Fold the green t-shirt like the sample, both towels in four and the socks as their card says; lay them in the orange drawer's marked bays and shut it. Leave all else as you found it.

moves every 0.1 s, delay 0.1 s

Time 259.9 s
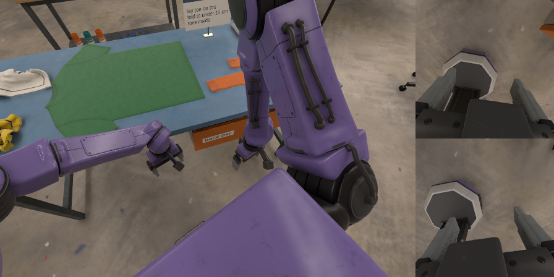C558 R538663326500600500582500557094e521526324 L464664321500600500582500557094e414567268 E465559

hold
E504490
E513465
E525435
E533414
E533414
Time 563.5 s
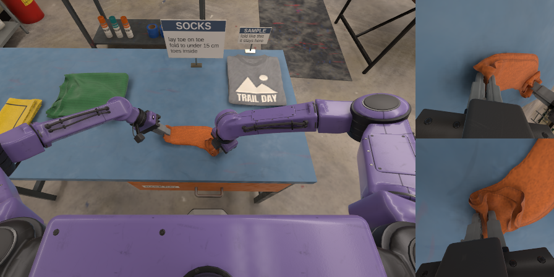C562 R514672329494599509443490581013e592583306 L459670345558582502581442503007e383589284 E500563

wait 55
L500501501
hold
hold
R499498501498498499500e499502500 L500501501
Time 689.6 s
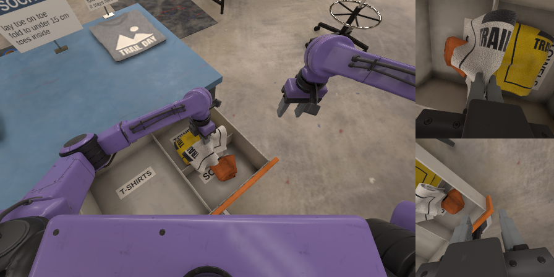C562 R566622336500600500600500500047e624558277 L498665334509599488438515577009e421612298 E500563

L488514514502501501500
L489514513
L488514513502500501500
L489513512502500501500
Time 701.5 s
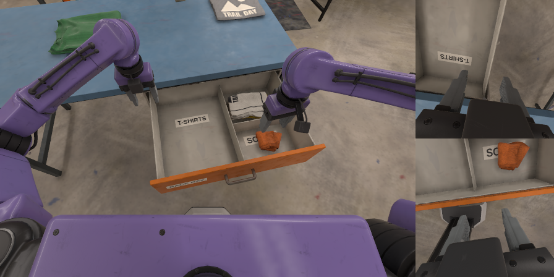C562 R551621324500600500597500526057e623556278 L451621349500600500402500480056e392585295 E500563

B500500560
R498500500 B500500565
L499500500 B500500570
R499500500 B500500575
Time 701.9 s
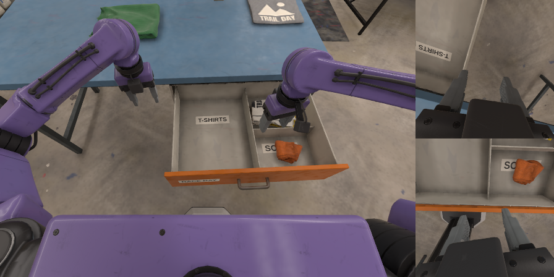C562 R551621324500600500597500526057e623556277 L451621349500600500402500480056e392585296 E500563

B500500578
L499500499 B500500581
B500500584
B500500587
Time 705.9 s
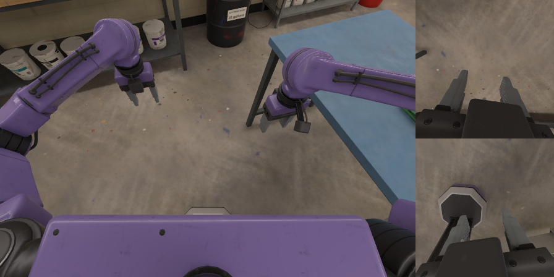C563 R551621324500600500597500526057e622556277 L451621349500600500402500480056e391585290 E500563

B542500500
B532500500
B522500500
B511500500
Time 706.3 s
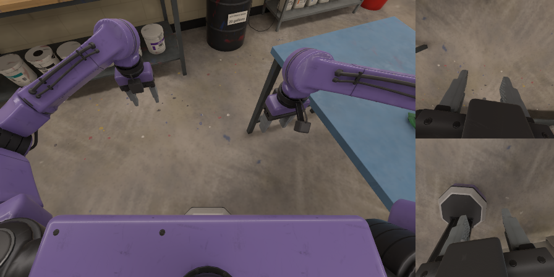C563 R551621324500600499597500526057e622556278 L451621349500600500402500480056e391585291 E500563

B505500497
B505500492
B510500484
B516499476
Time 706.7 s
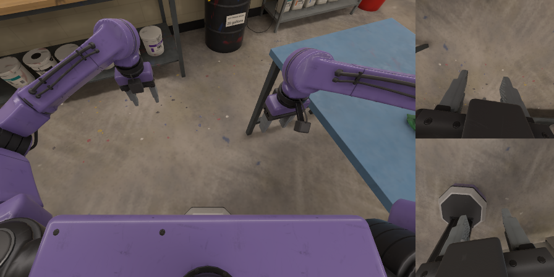C562 R551621324500600500597500526057e622556281 L451621349500600500402500480056e390585293 E500563

R501501502 B522499469
L502501502 B527499463
B532499457
B536498449
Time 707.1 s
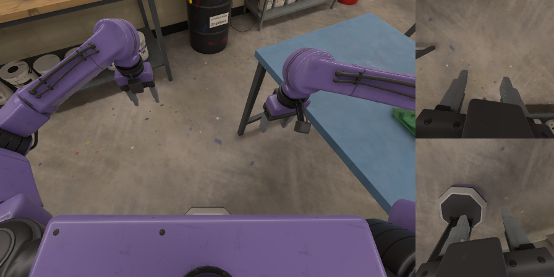C562 R551621324500600500597500526057e621556280 L451621349500600500402500480056e390585290 E500563

L501500501 B541498443
R502501501 B545497438
B548497434
B551496429
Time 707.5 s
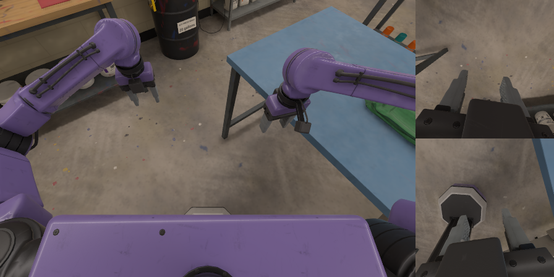C562 R551621324500600500597500526057e621556281 L451621349500600500402500480056e389585288 E500563

B554496426
B557496422
L502500501 B559495419
B561495415
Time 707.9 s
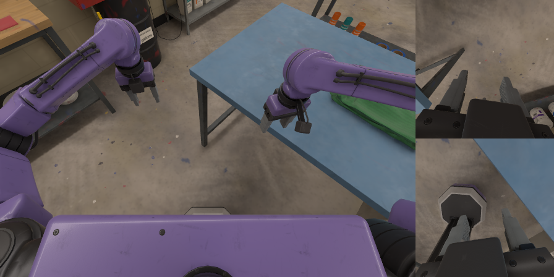C562 R551621324500600500597500526057e621556280 L451621349500600500402500480056e389585287 E500563

B562495414
B563495414
B564494412
B563494412
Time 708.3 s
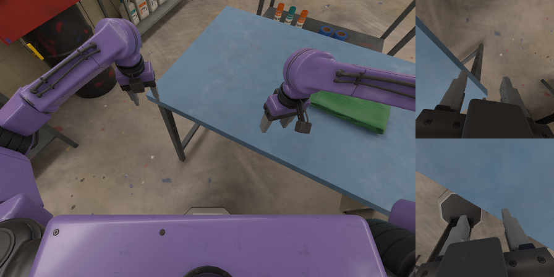C562 R551621324500600500597500526057e621556280 L452621349500600500402500480056e389585287 E500563

B562494414
B562495416
B561495418
B558495420
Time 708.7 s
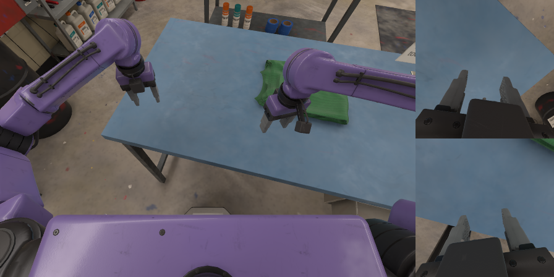C562 R551621324500600500597500526057e621556280 L451621349500600500402500480056e389585287 E500563

B556495422
B553495427
B550496431
L500499499 B547496437
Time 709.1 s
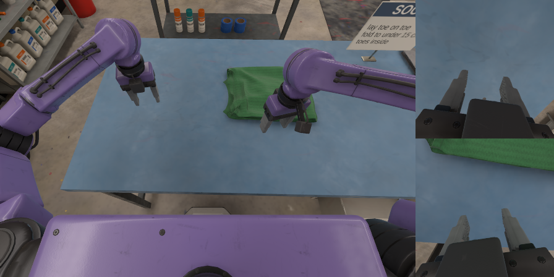C563 R551621323500600500597500526057e621556280 L451621349500600500402500480056e389585288 E500563

B543497443
B539497449
B534498456
L499499498 B530498462
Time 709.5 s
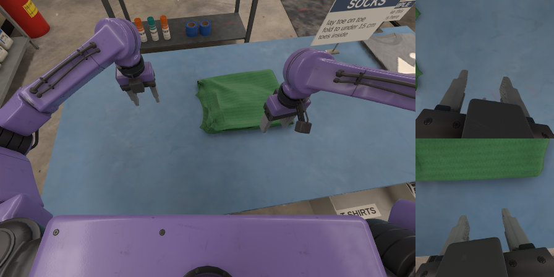C563 R551621323500600500597500526057e621556280 L451621349500600500402500480056e390585289 E500563

R499499499 B525498469
B520499476
B515499484
L498500498 B510499490
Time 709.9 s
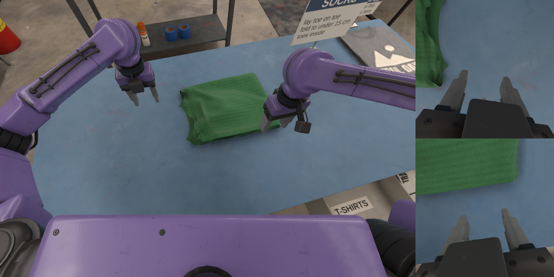C563 R551621323500600500597500526057e622556279 L451621349500600500402500480056e390585292 E500563

R499499499 B505499495
hold
L500499499
hold
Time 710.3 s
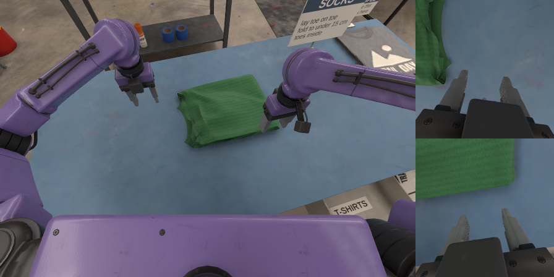C562 R551621324500600500597500526057e622556280 L451621349500600500402500480056e391585293 E500563

hold
hold
hold
hold
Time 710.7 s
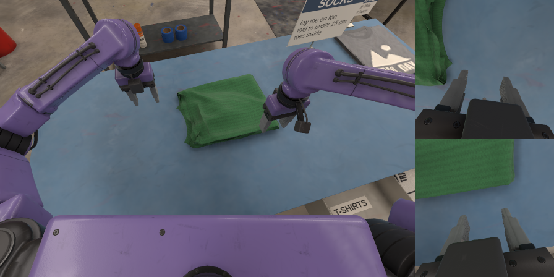C562 R551621324500600500597500526057e622556280 L451621349500600500402500480056e390585293 E500563

hold
hold
R484503499500500499500 L507503507500499499500 B500500500
R467506499501500498503 L515506514500499498503
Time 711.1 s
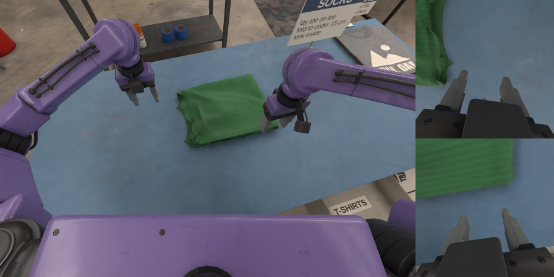C562 R551621324500600500597500526057e622556280 L451621349500600500402500480056e391585293 E500563

R454508499501499497500 L520508519501499498500
R451508499e462491537 L521509521501499497500
R451508498501500498500e460494535 L521508520501498497500
R452508497501500498500e458496533 L522508520501498497500
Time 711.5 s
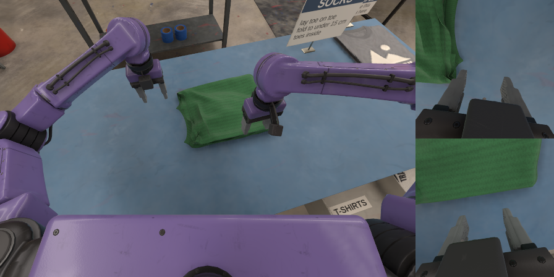C563 R536624323503600501596497526060e612552291 L458624355503600500402503478059e396587297 E500563

R452508498501500498500e454495531 L523507519501498497500
R451508498501499498500e452496528 L522508520501498497503
R451509498501499498503e450499525 L522508520
R451509498501500498500e450499521 L522508520502498497500
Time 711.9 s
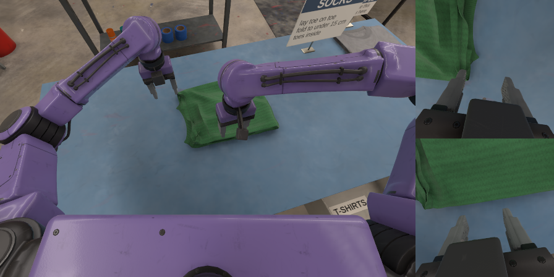C562 R519627323507600502596493526060e596550302 L465627362506600501403506476062e404589302 E500563

R452508498501500498500e448501518 L522508520
R452507498501500498500e447502515 L522508520502498497500
R451508498501499498500e447505512 L522508520501499497500
R454508499501499498500e451505508 L520507519501498497503
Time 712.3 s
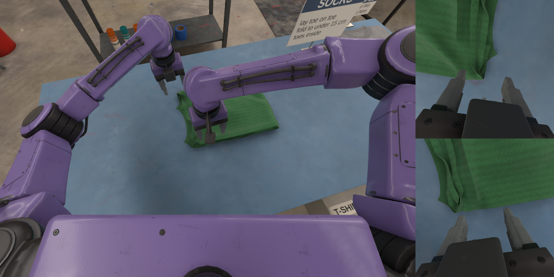C562 R502629322510599502596489526063e578550309 L473630369509600502404509474062e412591306 E500563

R468505499 L514505514501499498500
R484502499
hold
hold
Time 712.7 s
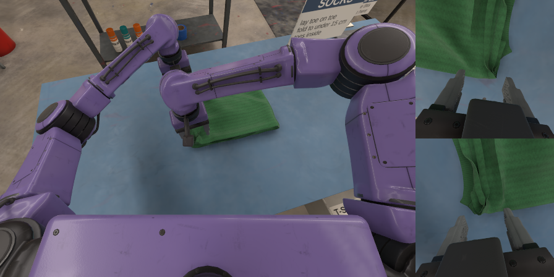C562 R492631322512599503596488527063e565551311 L478631374511599502404512473065e419591308 E500563

hold
hold
hold
R499507500 L500507499500500500496
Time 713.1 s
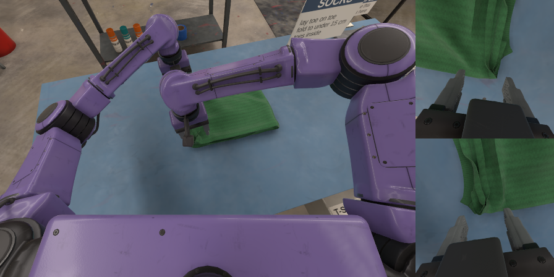C562 R492631322512599503596488527063e565551311 L478631374511599503404512473065e419591308 E500563

R499513500500500501500 L500513497500500500492
R498519500 L499519496e499513495
R498519500 L498520496500500501497
R498519500500500501500 L498520496
